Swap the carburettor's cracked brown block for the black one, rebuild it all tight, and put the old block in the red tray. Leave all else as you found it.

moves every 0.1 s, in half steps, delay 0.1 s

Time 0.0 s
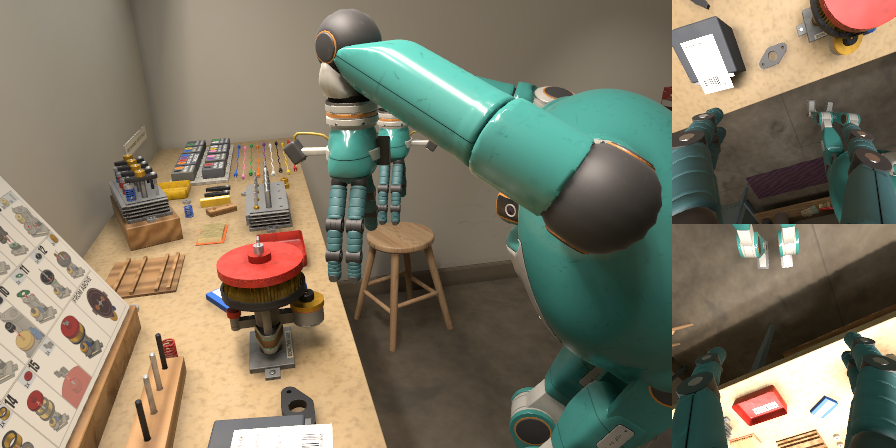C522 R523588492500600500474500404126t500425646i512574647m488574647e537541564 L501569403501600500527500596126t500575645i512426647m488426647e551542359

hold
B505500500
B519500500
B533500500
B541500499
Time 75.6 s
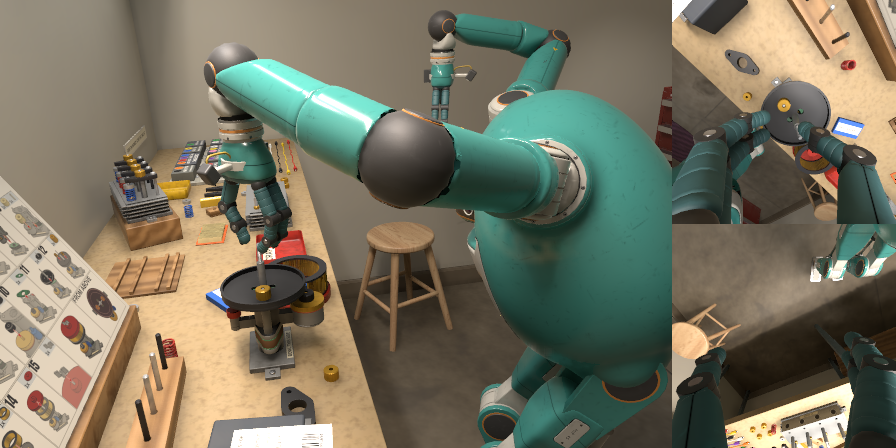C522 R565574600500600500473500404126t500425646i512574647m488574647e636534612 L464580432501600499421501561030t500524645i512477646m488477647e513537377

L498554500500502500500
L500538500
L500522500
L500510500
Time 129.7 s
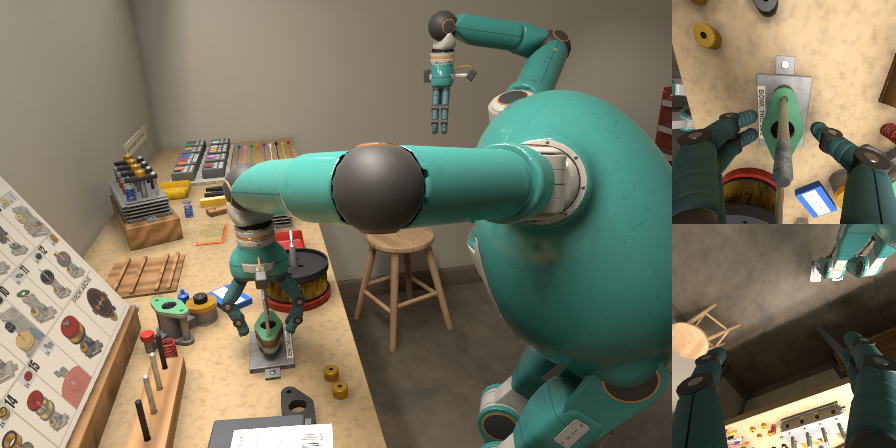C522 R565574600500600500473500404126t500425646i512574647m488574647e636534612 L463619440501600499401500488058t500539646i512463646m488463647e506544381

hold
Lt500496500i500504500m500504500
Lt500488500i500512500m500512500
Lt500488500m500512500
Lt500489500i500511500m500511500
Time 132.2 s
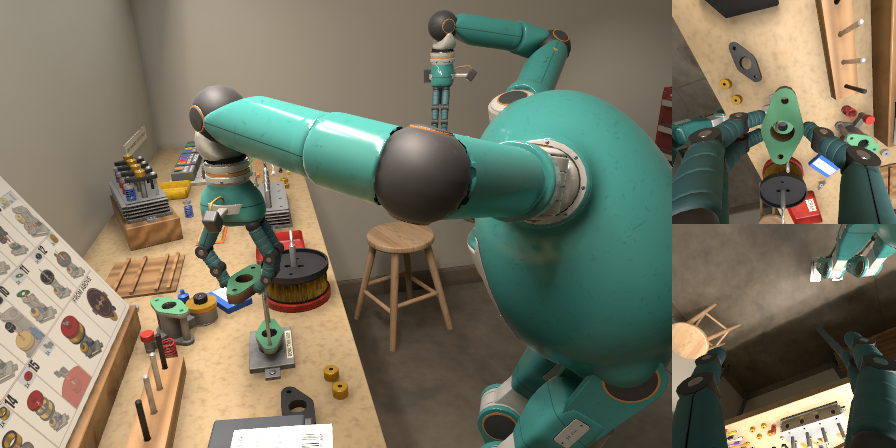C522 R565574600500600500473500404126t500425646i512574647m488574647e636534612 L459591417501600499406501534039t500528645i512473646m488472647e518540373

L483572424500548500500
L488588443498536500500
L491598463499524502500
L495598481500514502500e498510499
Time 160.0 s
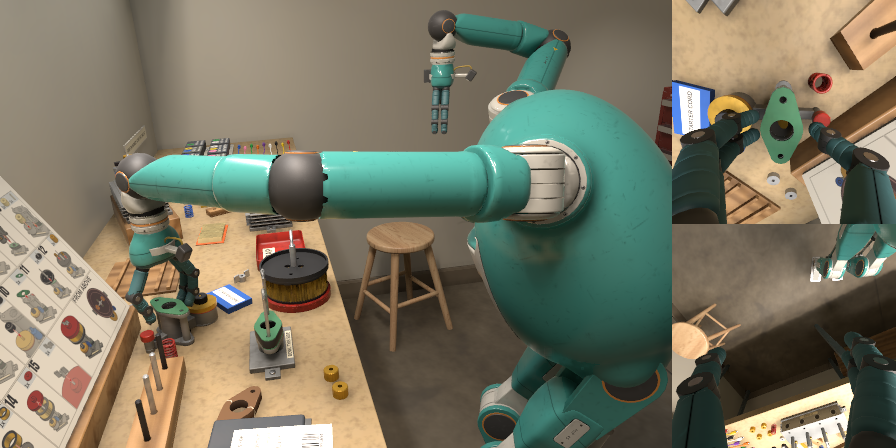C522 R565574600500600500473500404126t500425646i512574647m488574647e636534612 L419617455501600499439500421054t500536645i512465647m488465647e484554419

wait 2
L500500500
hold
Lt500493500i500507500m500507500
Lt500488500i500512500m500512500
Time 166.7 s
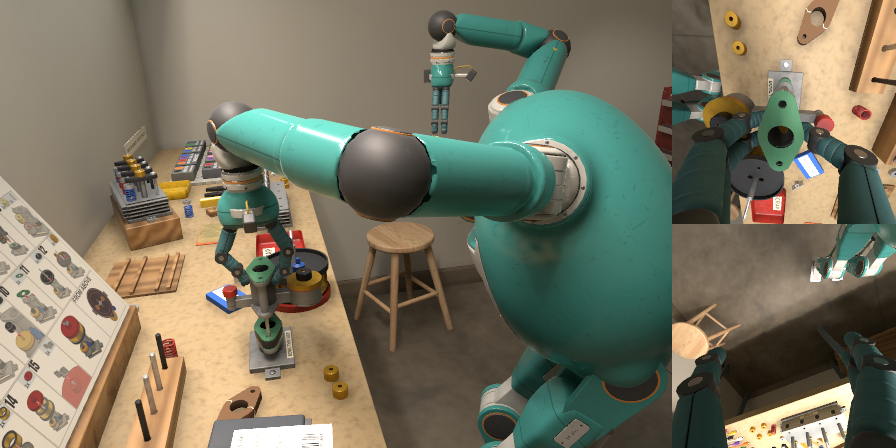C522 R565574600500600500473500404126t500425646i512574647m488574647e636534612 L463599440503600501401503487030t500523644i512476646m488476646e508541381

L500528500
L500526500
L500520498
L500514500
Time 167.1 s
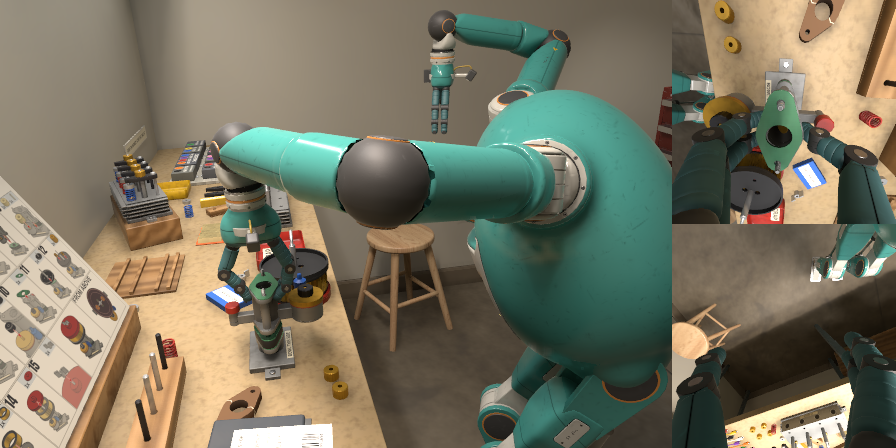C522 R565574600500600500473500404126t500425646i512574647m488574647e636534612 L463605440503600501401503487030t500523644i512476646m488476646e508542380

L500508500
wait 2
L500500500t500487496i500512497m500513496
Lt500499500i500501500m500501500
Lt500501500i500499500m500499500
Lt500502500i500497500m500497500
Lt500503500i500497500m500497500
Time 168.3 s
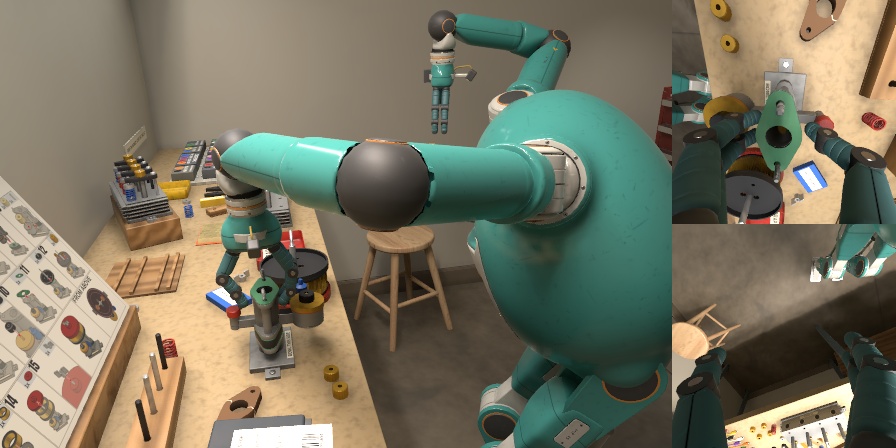C522 R565574600500600500473500404126t500425646i512574647m488574647e636534612 L463606440503600501401503487051t500534645i512466646m488465647e508543380

hold
L500490500t500502500
L500470500t500502500
L500456500
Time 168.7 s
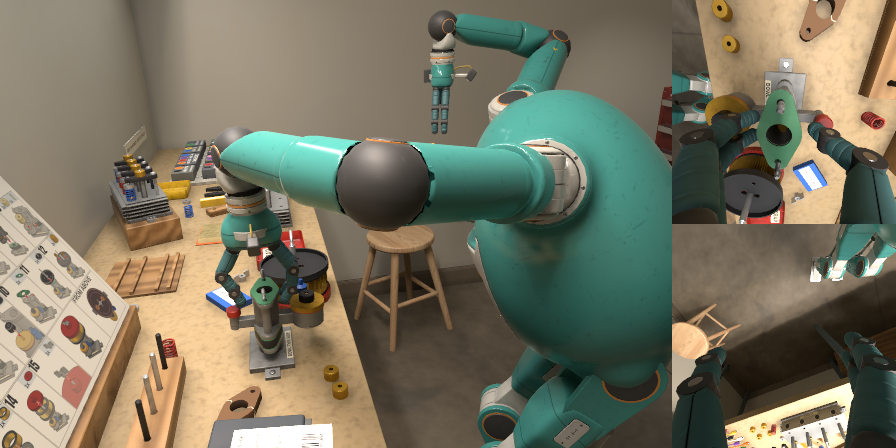C522 R565574600500600500473500404126t500425646i512574647m488574647e636534612 L463603440503600501401503487053t500536645i512465646m488465647e508542380

L500452500
L500464500
L500484500
hold
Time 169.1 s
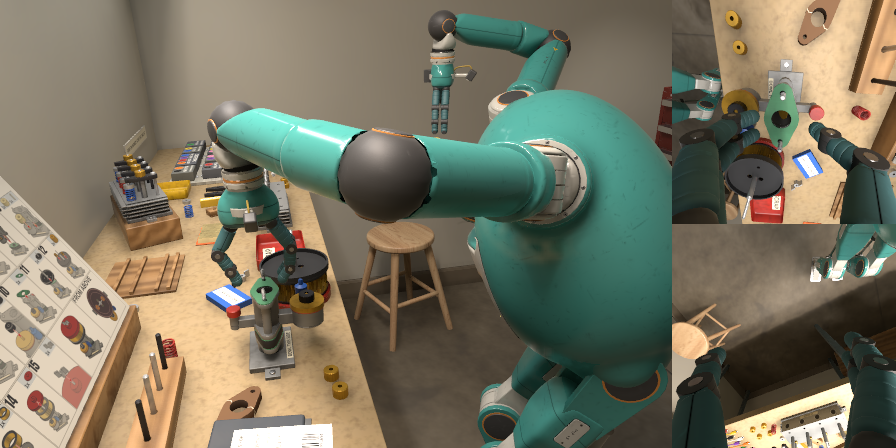C522 R565574600500600500473500404126t500425646i512574647m488574647e636534612 L463596440503600501401503487054t500536645i512465646m488465647e508540381

L500500500
hold
L501492506500506502500t500509500i500491500m500491500e502490501
L503482514500516502500t500517500i500483500m500483500
L505474528500532500500t500524500i500475500m500476500
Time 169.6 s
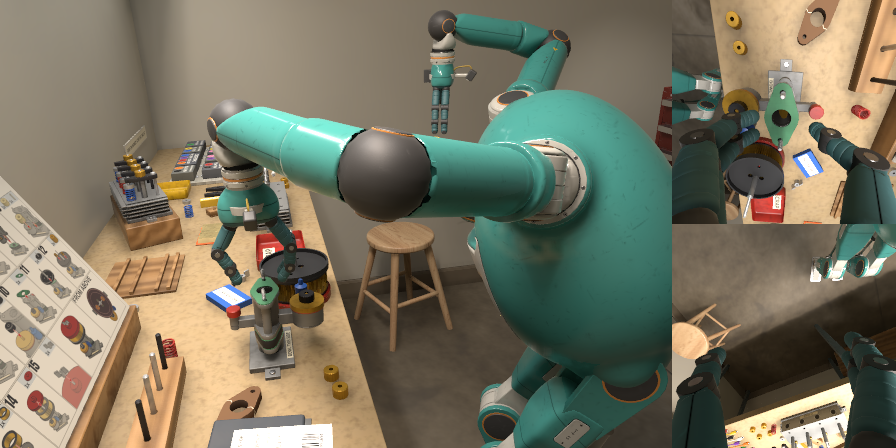C522 R565574600500600500473500404126t500425646i512574647m488574647e636534612 L463594440503600501401503490061t500540645i512462646m488462647e508539381

L507472542500548500500t500527500i500475500m500473500
L510472553500560502500t500525500i500475500m500478500
L513476561500568502500m500485500
L512480565502572501500m500492499
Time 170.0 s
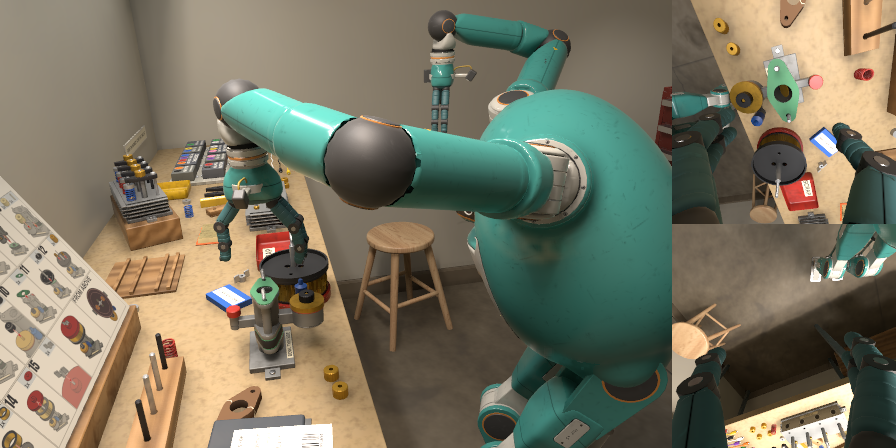C522 R565574600500600500473500404126t500425646i512574647m488574647e636534612 L465589450502600500404502528123t500572646i512431647m488432647e502538388

L512484565502574501500e472492544
L512490565500574502500e473492546
L512494565500572502500t500499500m500499500e471498549
L512498565500572502500e473500548
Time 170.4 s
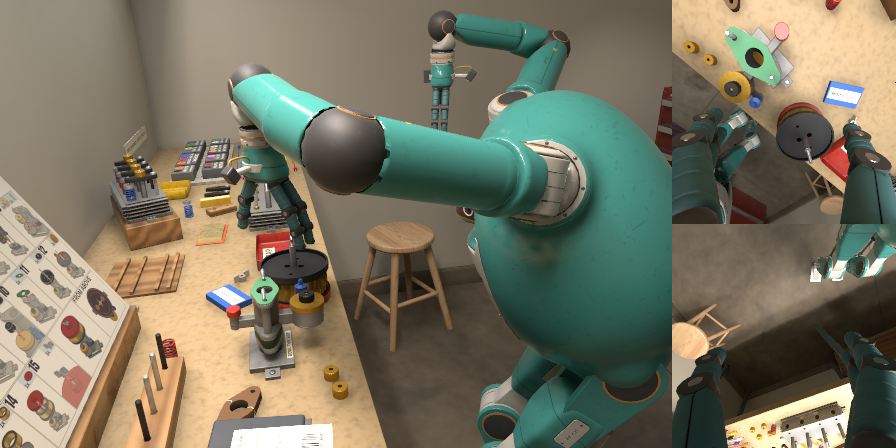C522 R565574600500600500473500404126t500425646i512574647m488574647e636534612 L467585465502600500434501575126t500576646i512426647m488427646e496536398

L512506563500574502500e474504550
L510512563500572502500e475508548
L512524563500570500500e475514548
L512542555500562500500
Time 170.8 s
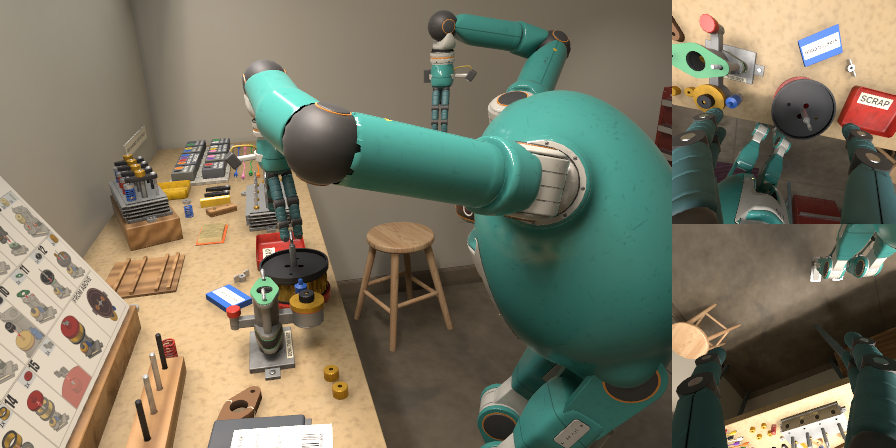C522 R565574600500600500473500404126t500425646i512574647m488574647e636534612 L470587479501600499483501598126t500575646i512426647m488426647e490538409

L507562542500546502500
L505566526500528502500
L502556510500512500500
L500540502
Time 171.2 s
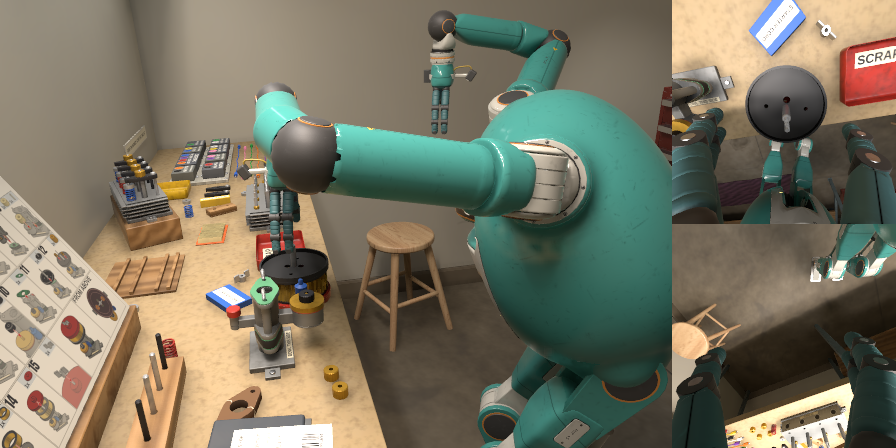C522 R565574600500600500473500404126t500425646i512574647m488574647e636534612 L471600487500600498513502599126t500575646i512426647m488426647e487545414

L500526498
L500514500
hold
hold
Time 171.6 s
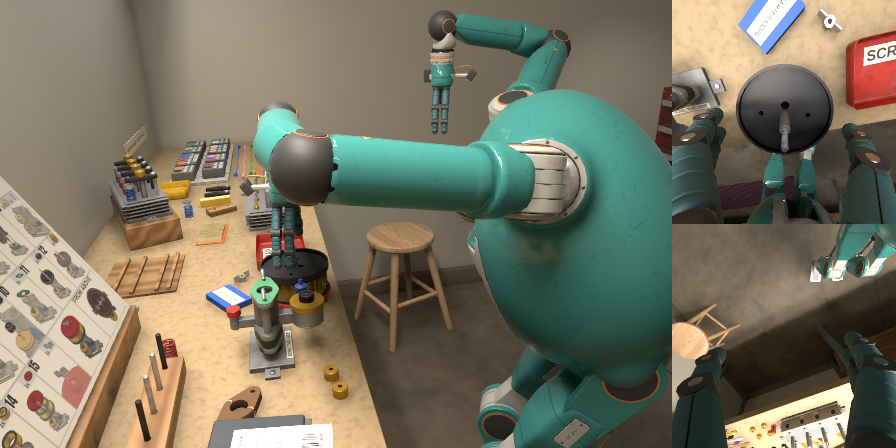C522 R565574600500600500473500404126t500425646i512574647m488574647e636534612 L471605487500600499513501599126t500575646i512426647m488426647e487546414

hold
Lt500502499i500498499m500498499
Lt500509495i500491496m500491496
Lt500519488i500481489m500481489
Lt500523483i500476484m500476484
Lt500519484i500479485m500479485
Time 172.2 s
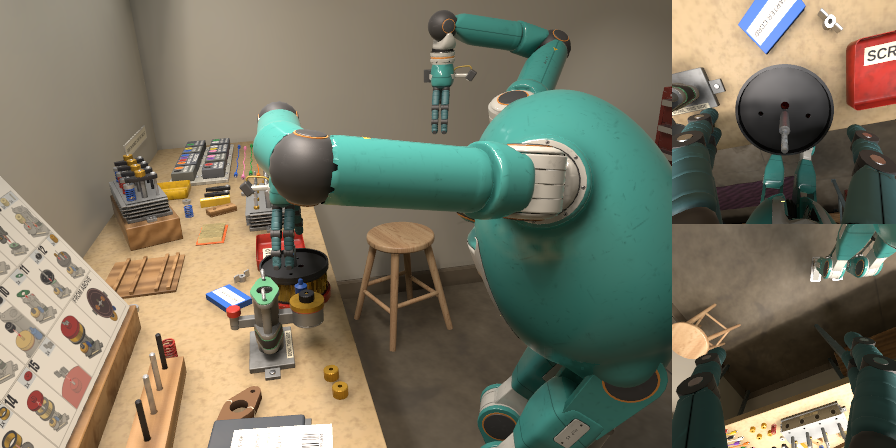C522 R565574600500600500473500404126t500425646i512574647m488574647e636534612 L471605487500600499513501599126t500587639i512415641m488415641e487546414

Lm500487490
hold
Lt500502498
hold
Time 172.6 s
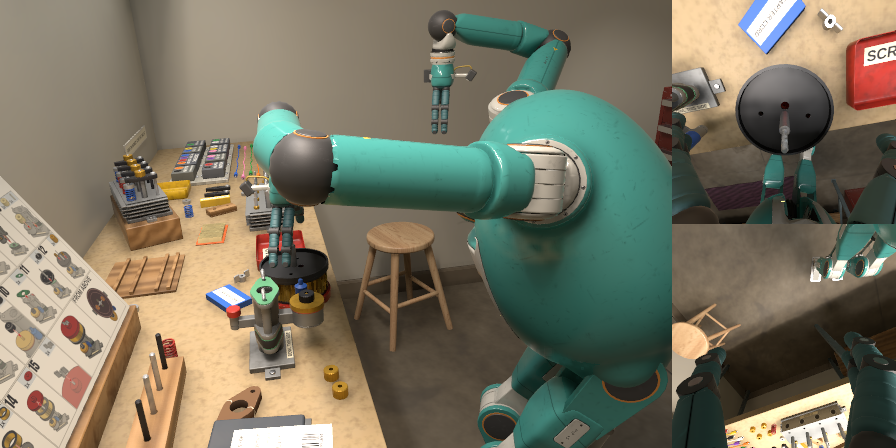C522 R565574600500600500473500404126t500425646i512574647m488574647e636534612 L471605487500600499513501599126t500601626i512398629m488399629e487546414

L500510500t500495505i500506504m500506504
L500526500500498500500
L500536500
L500538500t500495504i500505503m500505503
L500532498t500496503i500505502m500505502
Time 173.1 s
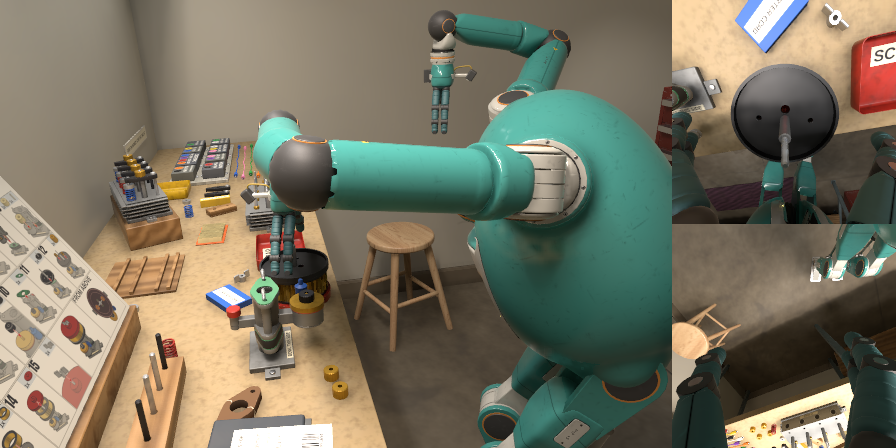C522 R565574600500600500473500404126t500425646i512574647m488574647e636534612 L471611486500600499512501599126t500596631i512403632m488404633e486550414

L500522500t500499501i500501500m500500499
L500512500t500494504i500504502m500504502
Lt500499501i500501501m500501501
Lt500495504i500506504m500506504
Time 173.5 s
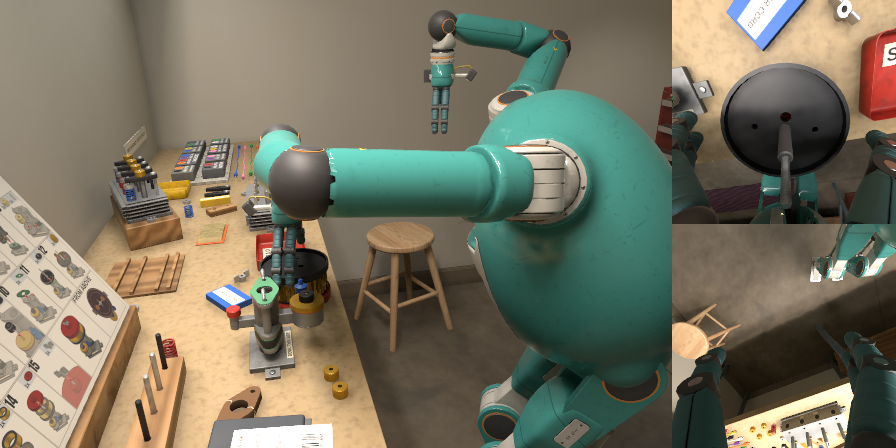C522 R565574600500600500473500404126t500425646i512574647m488574647e636534612 L471615486500600499512501599126t500592634i512407634m488408635e486551414

Lt500501499i500501500m500499500
Lm500499499
Lt500494505i500507506m500507505
Lt500491507i500510507m500512508
Lt500490507i500511508m500512508
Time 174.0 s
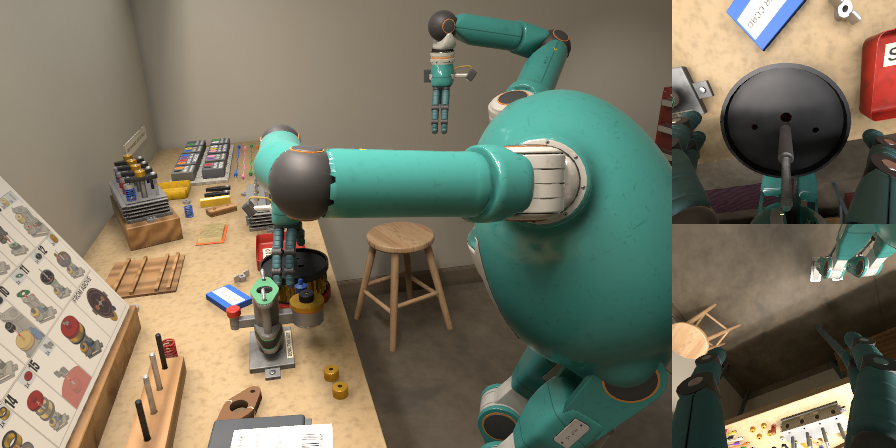C522 R565574600500600500473500404126t500425646i512574647m488574647e636534612 L471615486500600499512501599126t500589636i512412638m488412638e486551414

Lt500488507i500513507m500512507
Lt500489505i500512505m500511504
Lt500491504i500512503m500511503
Lt500496501i500507501m500507501
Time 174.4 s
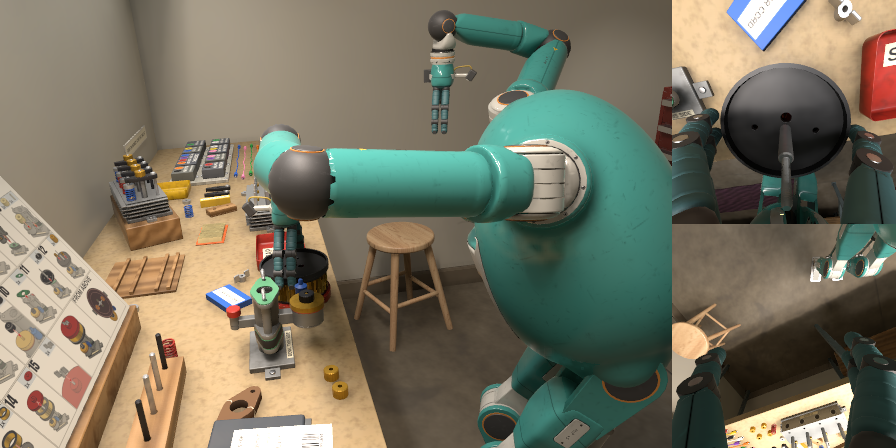C522 R565574600500600500473500404126t500425646i512574647m488574647e636534612 L471615486500600499512501599126t500576644i512427646m488427646e486551414

Lt500498501i500502502m500502502
Lt500488504i500506504m500507504
Lt500480506i500513505m500514505
L500494500i500515505m500515505
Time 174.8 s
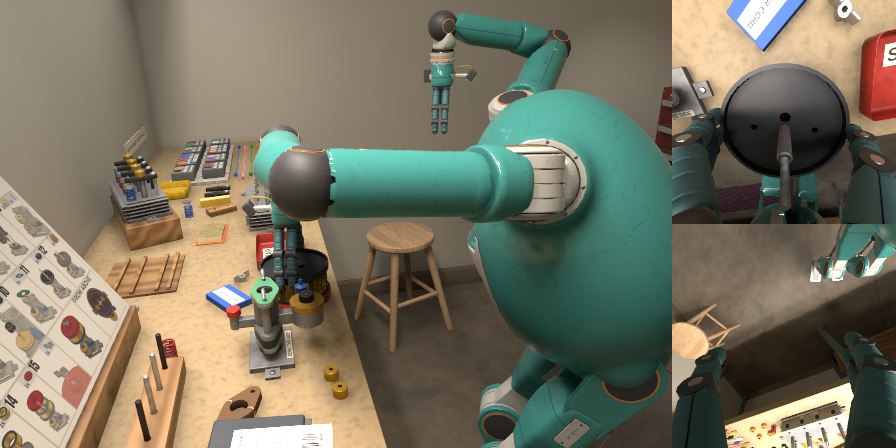C522 R565574600500600500473500404126t500425646i512574647m488574647e636534612 L471615486500600499512501599126t500574645i512428647m488428647e486551414

L500482500t500478507i500519504m500520504e502484501
L499464496502498500500
L499446490t500478506
L497434474500496500500i500516503m500517503
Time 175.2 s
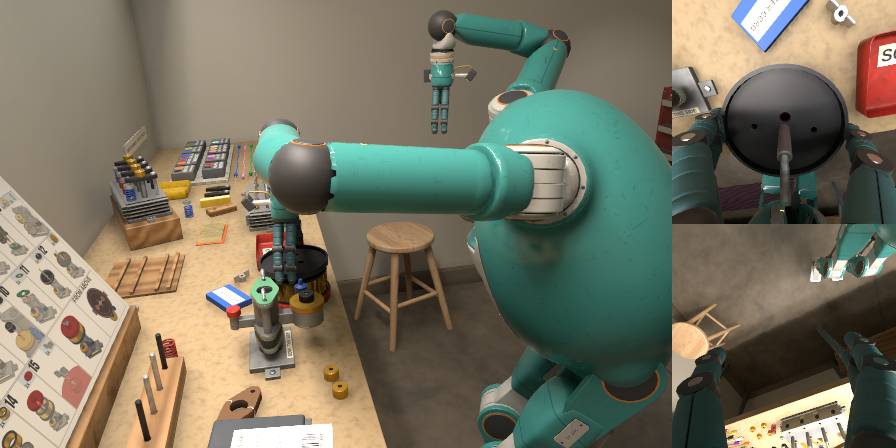C522 R565574600500600500473500404126t500425646i512574647m488574647e636534612 L471609486500600499512501599126t500575646i512430648m488430647e487547412

L492424453500494500500
L488426431500490500500
L486438413500486500500
L483452401500484500500
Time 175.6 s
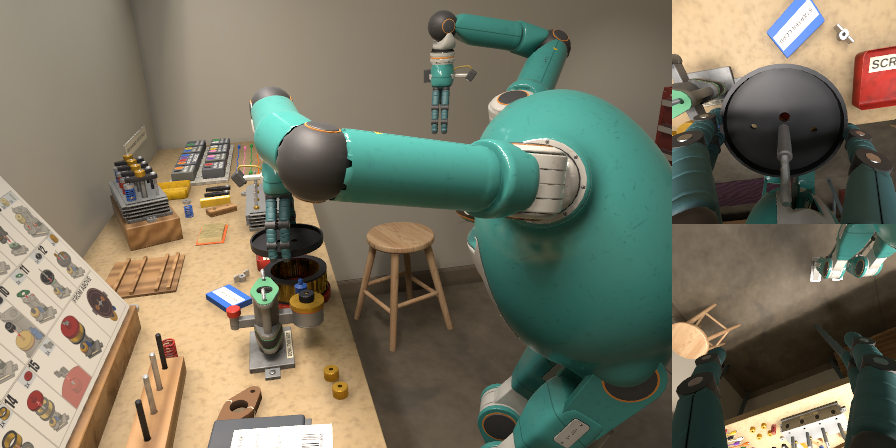C522 R565574600500600500473500404126t500425646i512574647m488574647e636534612 L469594474500600499505501600126t500574646i512429647m488429646e493541401

L481466395498484500500
L481480395498486500500e549488434
L481496402500486498500
L485508417500488500500
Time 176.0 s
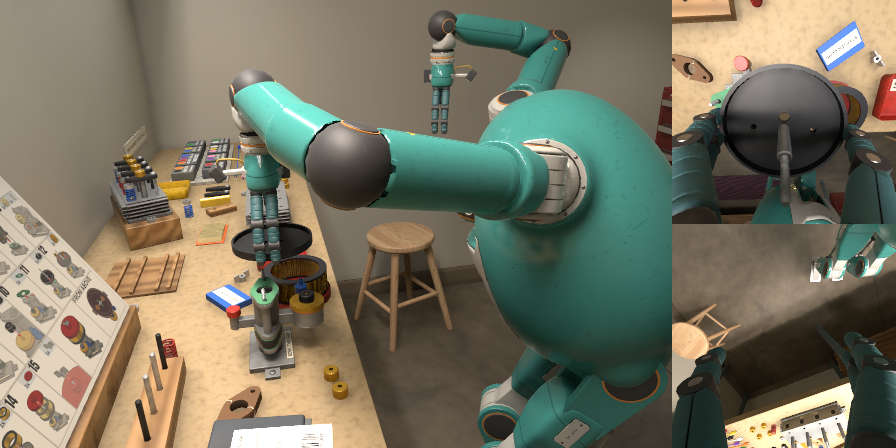C522 R565574600500600500473500404126t500425646i512574647m488574647e636534612 L465588451500600499494501600126t500574646i512429647m488429646e504539386

L489518441498490500500i500518504m500519505
L494522467
L497520486
L499512496
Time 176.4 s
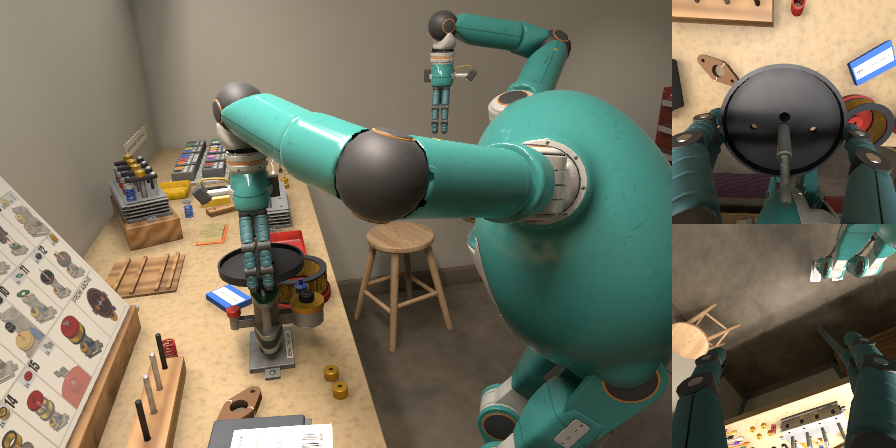C522 R565574600500600500473500404126t500425646i512574647m488574647e636534612 L463592440501600499488501599126t500574646i512429647m488429647e508541381

hold
hold
hold
L498506500502498501500
L499514502
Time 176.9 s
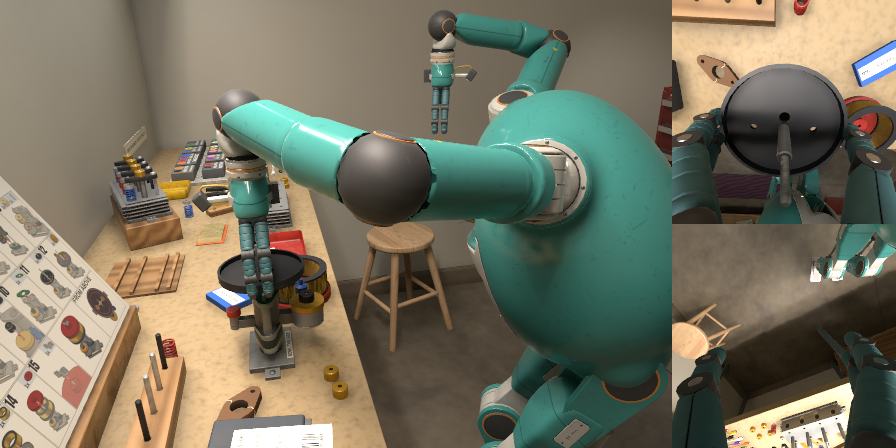C522 R565574600500600500473500404126t500425646i512574647m488574647e636534612 L463593440500600499488501599126t500574646i512429647m488429647e508541380

L500516500502498501500
L500514500
hold
L500504500
